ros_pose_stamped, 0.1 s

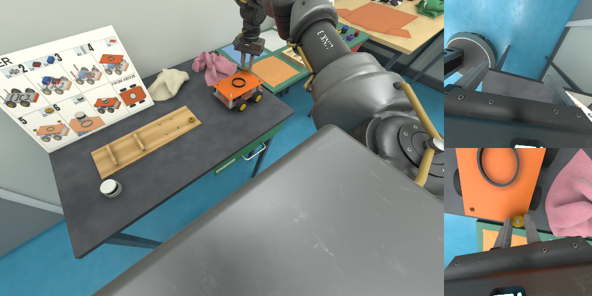R 620 -545 874, 0 0 -100, 90 45 0, 24. L 450 400 962, 0 0 -100, 100 9 0, 110. Base. Head -36 58. Camera 106 -40 1324, 44 -31 -84, -58 -81 0
right_pose: {position: {x: 0.6199, y: -0.5449, z: 0.8744}, orientation: {x: 0.527, y: 0.850, z: -0.002, w: 0.002}}
right_gripper: {position: 0.0244}
left_pose: {position: {x: 0.4498, y: 0.4004, z: 0.9617}, orientation: {x: -0.675, y: -0.738, z: 0.002, w: 0.001}}
left_gripper: {position: 0.1100}
base: {forward: 0.0000, left: 0.0000, turn_left: 0.000}
head: {pan: -0.624, tilt: 1.005}

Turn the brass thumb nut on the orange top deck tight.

right_pose: {position: {x: 0.6203, y: -0.5448, z: 0.8733}, orientation: {x: 0.523, y: 0.852, z: -0.002, w: 0.002}}
right_gripper: {position: 0.0364}
left_pose: {position: {x: 0.4499, y: 0.4001, z: 0.9617}, orientation: {x: -0.675, y: -0.738, z: 0.002, w: 0.001}}
